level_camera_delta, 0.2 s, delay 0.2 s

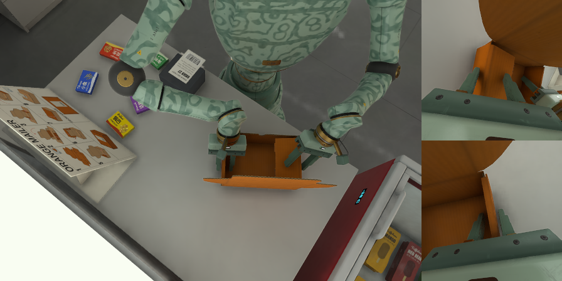R 55 944 225, -3 87 -50, -100 -2 4, 30. L 272 890 220, -42 80 -42, -89 -44 6, 53. Base. Camera 970, 1 95 32, 100 -1 0

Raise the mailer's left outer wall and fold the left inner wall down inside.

R498505499499500500500 L495523500494499464486 B500500500
